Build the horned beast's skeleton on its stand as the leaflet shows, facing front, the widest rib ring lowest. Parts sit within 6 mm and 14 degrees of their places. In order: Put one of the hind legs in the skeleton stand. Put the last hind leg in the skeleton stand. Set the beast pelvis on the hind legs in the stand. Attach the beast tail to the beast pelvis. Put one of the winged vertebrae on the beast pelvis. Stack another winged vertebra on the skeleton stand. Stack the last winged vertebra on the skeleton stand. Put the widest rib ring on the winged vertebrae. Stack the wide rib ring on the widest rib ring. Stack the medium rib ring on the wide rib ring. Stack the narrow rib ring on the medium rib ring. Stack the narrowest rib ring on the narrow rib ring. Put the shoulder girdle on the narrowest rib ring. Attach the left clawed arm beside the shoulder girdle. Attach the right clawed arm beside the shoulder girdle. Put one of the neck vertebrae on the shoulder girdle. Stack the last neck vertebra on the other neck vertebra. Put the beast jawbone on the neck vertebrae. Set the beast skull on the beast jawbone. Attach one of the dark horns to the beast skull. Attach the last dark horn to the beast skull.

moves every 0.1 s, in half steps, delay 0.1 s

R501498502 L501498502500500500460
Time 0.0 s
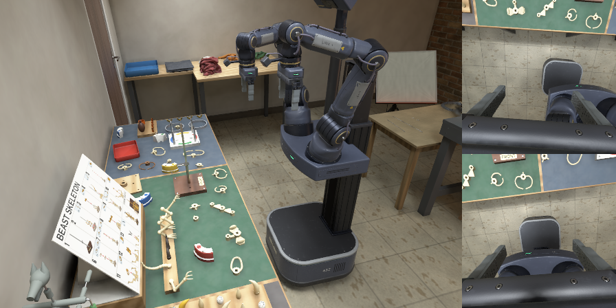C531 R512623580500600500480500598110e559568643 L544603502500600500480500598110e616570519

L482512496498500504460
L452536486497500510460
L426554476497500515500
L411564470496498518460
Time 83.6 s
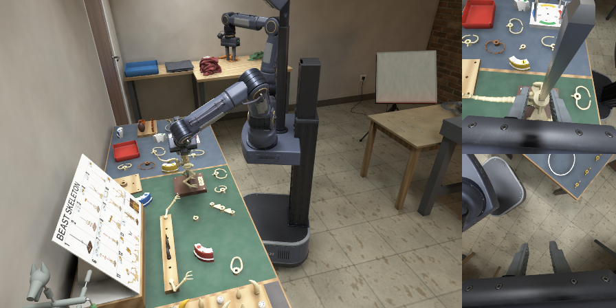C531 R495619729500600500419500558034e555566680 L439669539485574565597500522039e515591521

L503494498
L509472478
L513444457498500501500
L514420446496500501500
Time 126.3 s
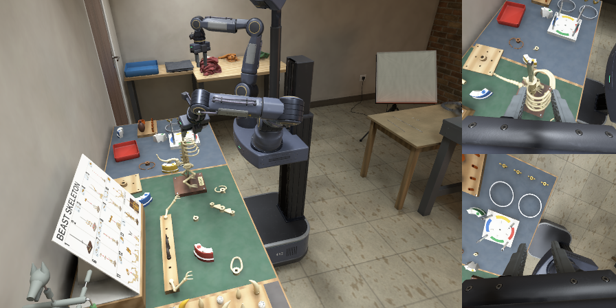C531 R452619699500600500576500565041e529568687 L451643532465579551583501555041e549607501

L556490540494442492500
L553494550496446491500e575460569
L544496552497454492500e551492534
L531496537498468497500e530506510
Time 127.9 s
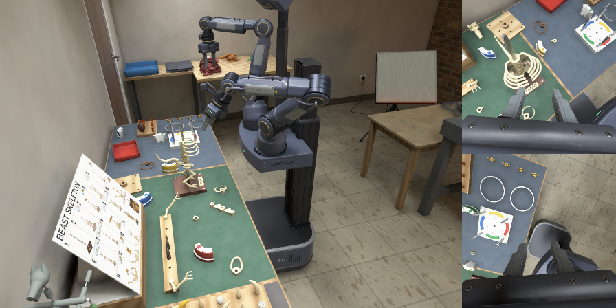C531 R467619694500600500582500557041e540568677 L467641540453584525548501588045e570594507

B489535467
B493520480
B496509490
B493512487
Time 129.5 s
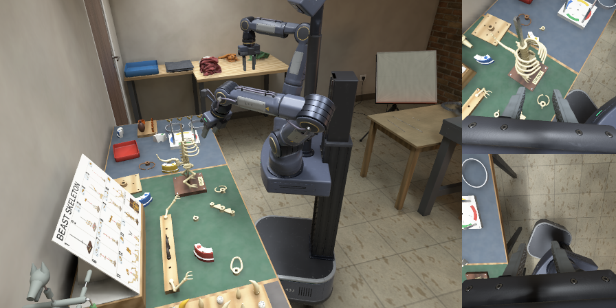C531 R522619667500600500596500526041e585568626 L471640522464584540575501566045e557594456

B484537464
B490523478
B496510490
B494510488
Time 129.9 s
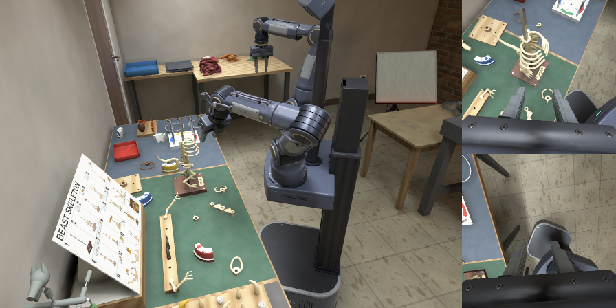C531 R535618655500600501598500517041e595568607 L470641515468584543581500559045e548594441

B486522477
B478535465
B475542460
B475541460
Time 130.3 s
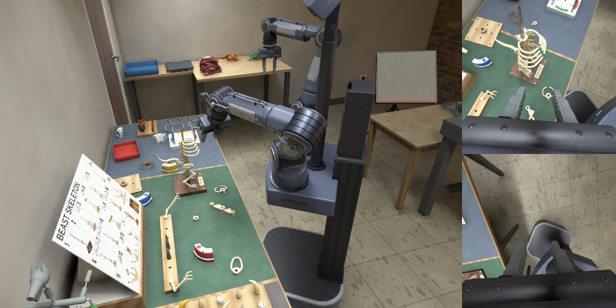C531 R547619646500600500600500509041e602568595 L471640512471584545585501553045e544594432

B479535465
B486523476
hold
hold
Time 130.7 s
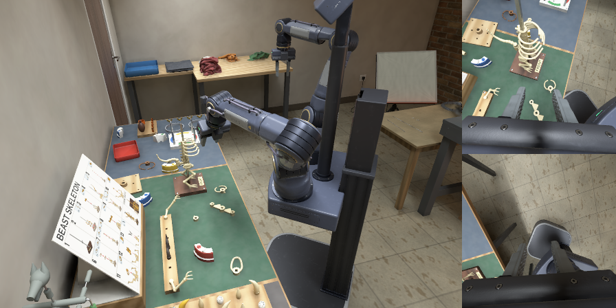C531 R560618632500600501600500500041e610568575 L472641506476584548590500545045e536594419

hold
hold
hold
hold
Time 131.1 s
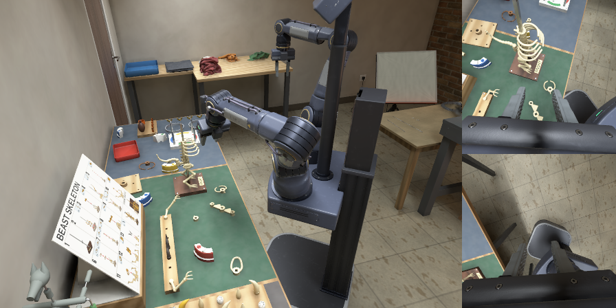C531 R559619634500600500600500501041e610568575 L472641507476584548589501545045e536594419

hold
L501502502500498500500
L505520506497482500500e499494506
L507540512495464496500e495486514
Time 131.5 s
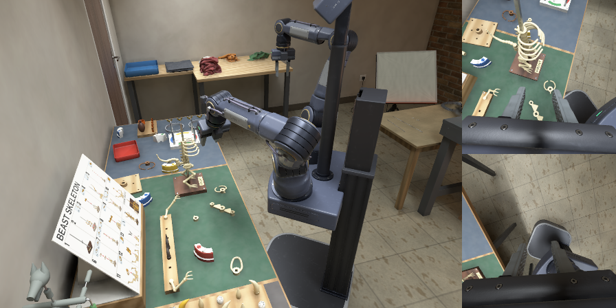C531 R559619634500600501600500501041e610568575 L472641507474585547588500547045e536594419

L509552516494454495500e488476524
L511558517494448495500e482466539
L512560519494446495500e477456553
L512560519494444492500e473448571
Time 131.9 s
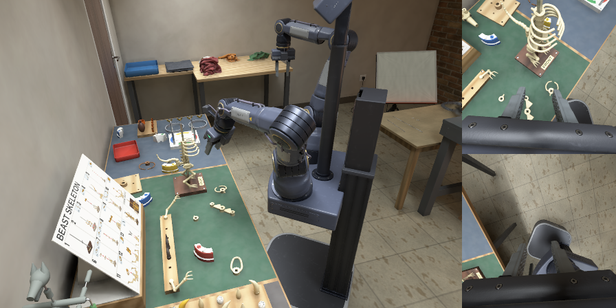C531 R559619634500600501600500501041e610568575 L474654511464588531566501575045e534589425

L515560519496444491500e479440591
L515560519497444492500e498430620
L515560519498444491500
L516562518500444490500
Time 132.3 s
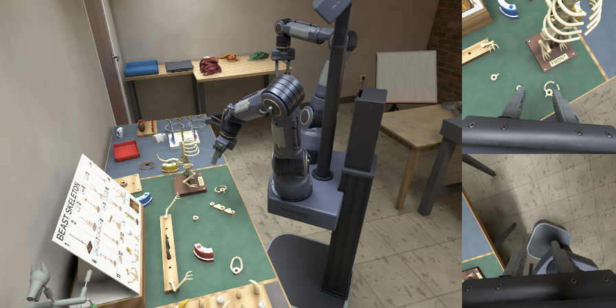C531 R559619634500600501600500501041e610568575 L476667515460591511529501596045e530575445

L516560518500444490500
L516562518500444490500
L517562519503444490500e513504659
L519560518503446490500e504520638
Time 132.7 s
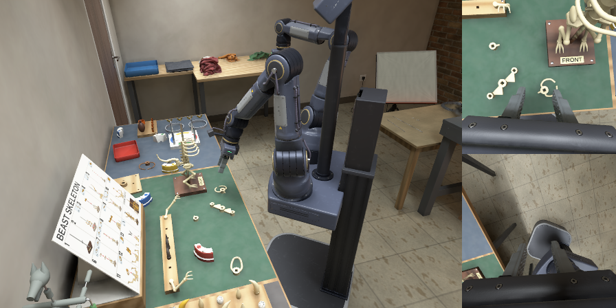C531 R559619634500600501600500501041e610568575 L480681520466594495486501599045e537566485

L517562519504448492500e496530624
L516566518504450492500e488538613
L510562513505462494500e481540590
L504554505504474495500e477534565
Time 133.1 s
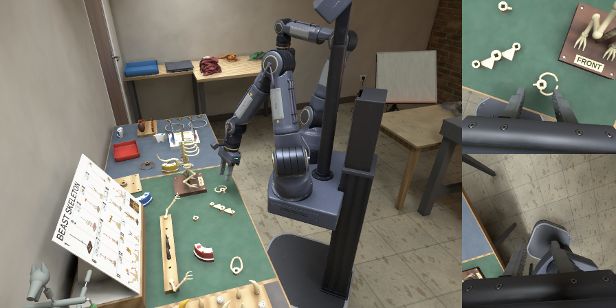C531 R559619634500600501600500501041e610568575 L483696524476596485449500586045e537572514

L502530499503488498500
hold
hold
L502498499
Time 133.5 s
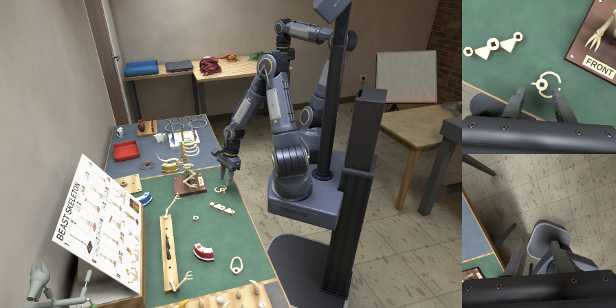C531 R559619634500600500600500501041e610568575 L483701524478596485442500582045e533577523

L502498499500500500500
hold
L499512498
L494534495e477522530
L490546493e468532540
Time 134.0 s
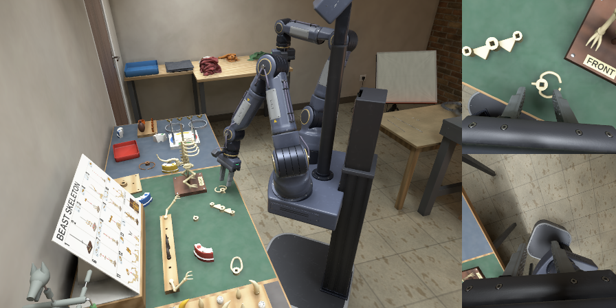C531 R559619634500600500600500501041e610568575 L483703524478596485442500582045e533578524

L490548493502500499500e465534540
L492536493
L496520495
L499504498500500500460
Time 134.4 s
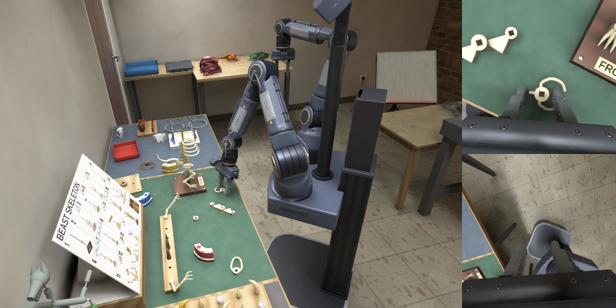C531 R559619634500600500600500501041e610568575 L481713523479597485442500582045e526584532

L500500497500500500460
L500498497500500500460
L502498499500500500461
hold
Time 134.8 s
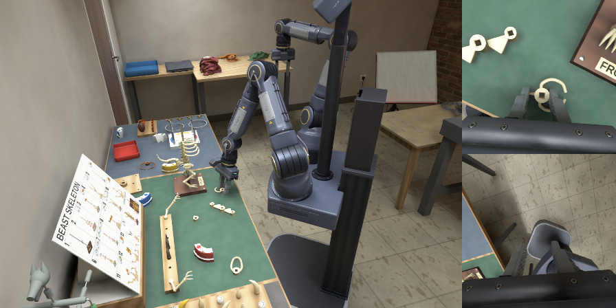C531 R559619634500600500600500501041e610568575 L481713523479597485442500582032e525585532

hold
L500482497
L500450497501502502500
L502418496501512502500
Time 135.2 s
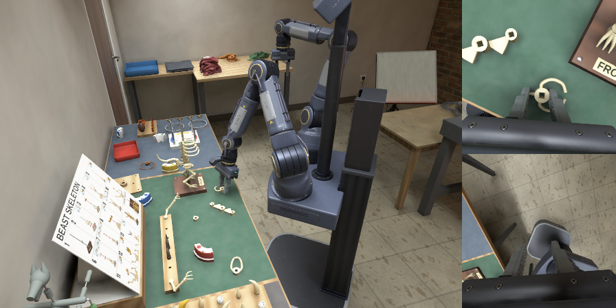C531 R559619634500600500600500501041e610568575 L480710523479597485442500582032e526584531

L502396493500528500500
L503388490499542498500
L503392488497550500500e550448368
L503394488498554501500e539460350
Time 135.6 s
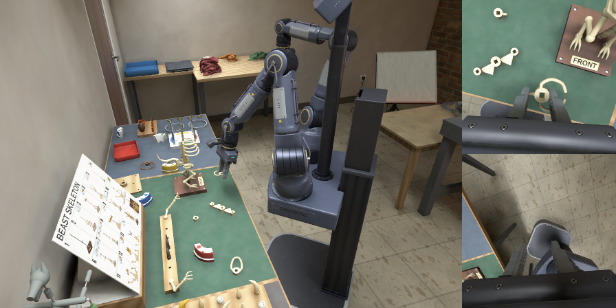C531 R559619634500600500600500501041e610568575 L481688522476597491463500593032e539571513

L502394486498556501500e525474335
L500410487498548501500
L501440492498534501500
L501462494498522501500e481508426
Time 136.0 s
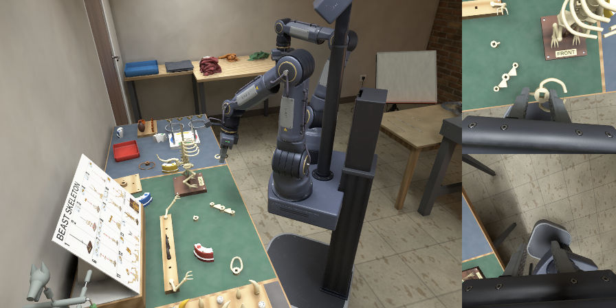C531 R559619634500600500600500501041e610568575 L482667520474597501500499600032e544565479

L502464496499518498500e454518407
L501466494499518498500e411540377
L499470496500518500500e401552387
L498460497498524501500
